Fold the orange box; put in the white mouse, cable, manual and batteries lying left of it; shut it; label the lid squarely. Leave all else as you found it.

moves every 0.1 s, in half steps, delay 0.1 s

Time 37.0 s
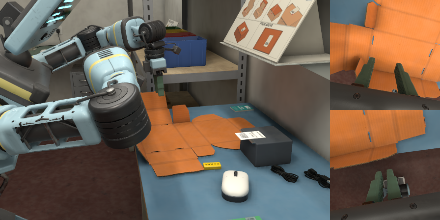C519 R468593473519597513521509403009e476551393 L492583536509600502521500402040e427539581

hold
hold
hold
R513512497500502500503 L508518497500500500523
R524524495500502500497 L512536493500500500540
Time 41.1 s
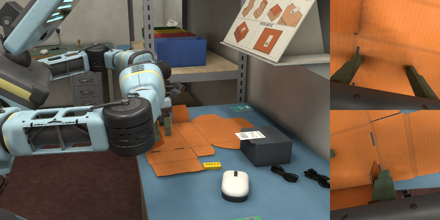C519 R493606478515598509521506402000e478560398 L496617534509600503521501402089e431556581

R576500445488500507500
R591504471489500506500
R600506489491500504500
R600508502491500502500
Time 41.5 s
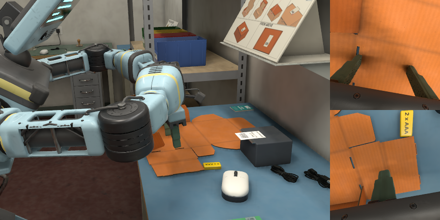C519 R511607470510600502521500402000e478560398 L496617534509600503521501402089e431556581

R597514509493500500500
R580536512494500499500
R557556512494500499500
R532554509
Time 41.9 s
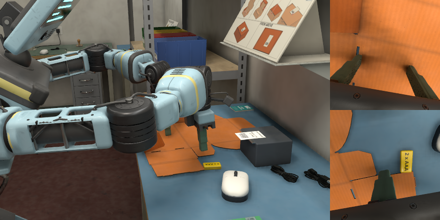C519 R527614471508600497521495402000e480563410 L496617534509600503521501402089e431556581

R512538506
R502518503
hold
hold
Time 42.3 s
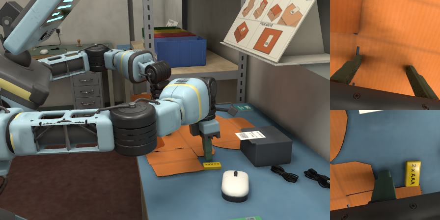C519 R529619472509600496521495402000e480565412 L496617534509600503521501402089e431556581

hold
R496502511
R489502518
R491502517
R497500510
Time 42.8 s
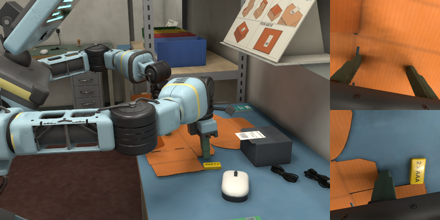C519 R527619475509600496521494402000e480565413 L496617534509600503521501402089e431556581

R501494504
R501488504
R500478507
R500470510
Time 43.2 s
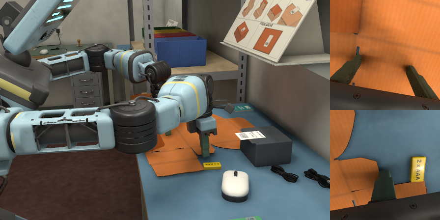C519 R527616475509600496521494402000e480564414 L496617534509600503521501402089e431556581

R498466514
R496466518
R496468521
R495470524
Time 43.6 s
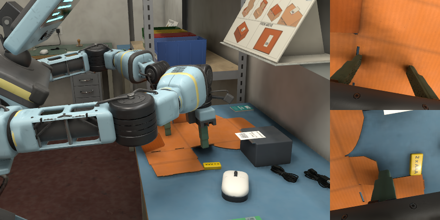C519 R526609478509600496520494402000e480560416 L496617534509600503521501402090e431556581

R493474528
R493478530
R494482532
R492488536
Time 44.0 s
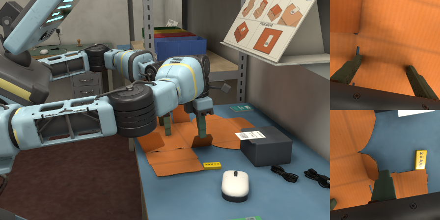C519 R525604484509599496520494402000e479557422 L496617534509600503521501402090e431556581

R489500548
R487512562
R488522567
R489530561
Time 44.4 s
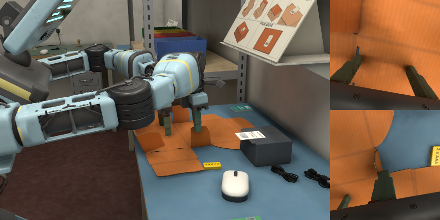C519 R523605496509600497521495402000e477558433 L496617534509600503521501402090e431556581

R490542553
R495544536
R504506489
R516462438
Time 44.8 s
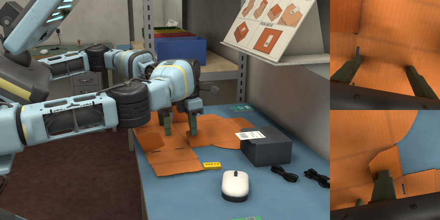C519 R521611502509600496521494402000e476561439 L496617534509600503521501402089e432556581

R523456405
R520476397e515482398
R507496394
R488506396
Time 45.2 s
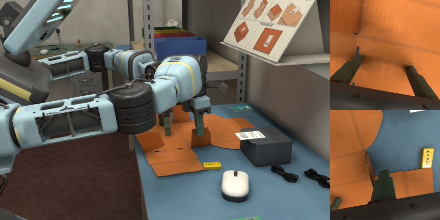C519 R524605480510599497521495402000e479557417 L496617534509600503521501402089e431556581

R470512397
R456514400
R450514405
R451518406
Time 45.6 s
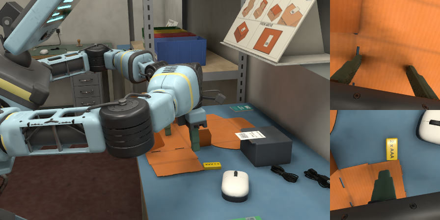C519 R515607458510599497521495402000e477559392 L496617534509600503521501402089e431556581

R459538423
R469560446
R485556474
R497538492
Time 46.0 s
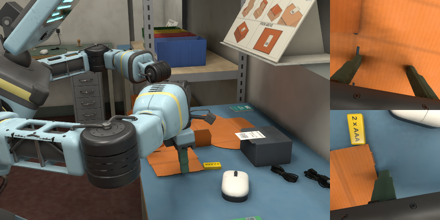C519 R508617446509600497521495402000e472564378 L496617534509600503521501402089e431556581

R501518502
R501508502
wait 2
R498506511
R496504521
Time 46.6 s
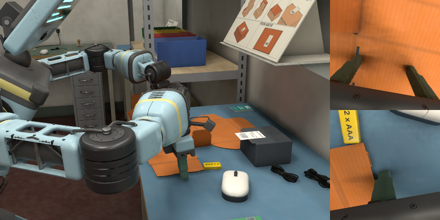C519 R508619446509599497521495402000e472565379 L496617534509600503521501402089e431556581

R497502522
R497502515
R500496507
R501488504
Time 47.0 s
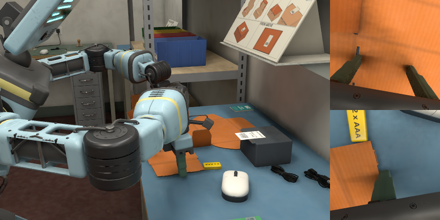C519 R508619449509599496521494402000e473565381 L496617534509600503521501402089e431556581

R499474508
R498464511
R498460517e503472510
R494460522e505472516
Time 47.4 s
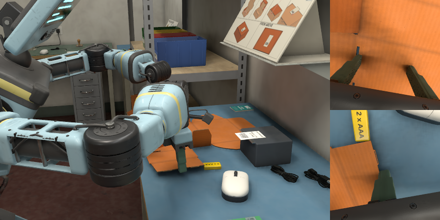C519 R508613450509599496520494402000e474561382 L496617534509600503521501402089e431556581

R493462528e507478522
R493468533e508488524
R492470539e509488528
R490476540
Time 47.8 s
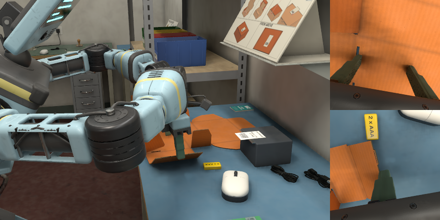C519 R507605455509599496520494402000e475558387 L496617534509600503521501402089e431556581

R492480542
R493488533
R504502489
R515520441
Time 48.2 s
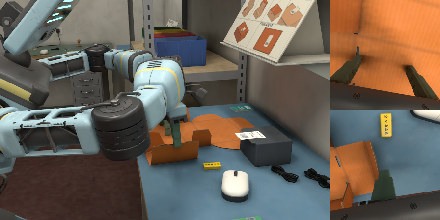C519 R505601461509599496521494402000e476557390 L496617534509600503521501402089e432556581

R519544425
R516556438
R511540464
R505516486
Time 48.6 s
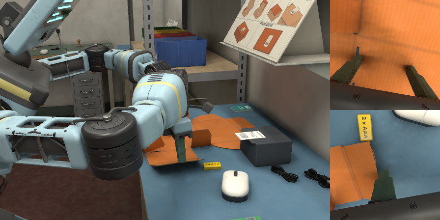C519 R508610447509600497521495402000e472562379 L496617534509600503521501402089e431556581

hold
hold
R499518518
R494530535
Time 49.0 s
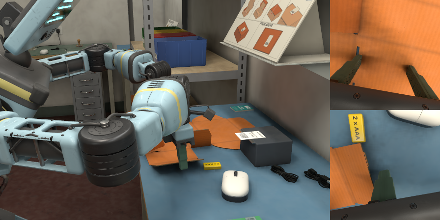C519 R508611447509600497521495402000e473562380 L496617534509600503521501402089e431556581

R492506536504500502500
R493468530508500501500e504482512
R492446539508498501500
R489440548507498502500
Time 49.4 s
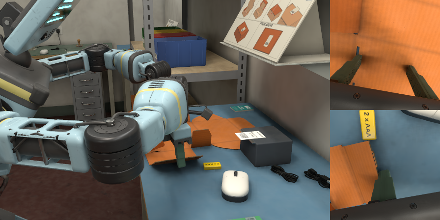C519 R507610454509600500521498402000e474560384 L496617534509600503521501402089e431556581

R489438551510500503500
R488442554510500503500
R487452562511500502500
R485460572512500503500
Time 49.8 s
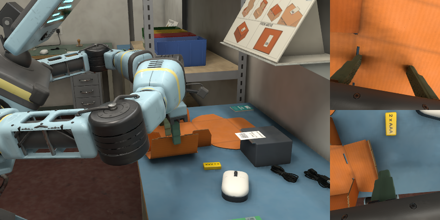C519 R504597465507600507521505402000e476556392 L496617534509600503521501402089e431556581

R483470576515500503500
R482478579515500503500
R483490581515500503500e508500547
R483502583518500504500e506504541
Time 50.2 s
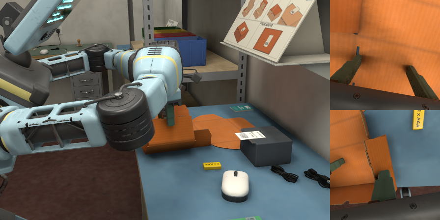C519 R501590482505598517520516403000e478554403 L496617534509600503521501402089e431556581

R483516581518500504500
R487520565512500503500
R500502507498500501500
R515478443487504500500
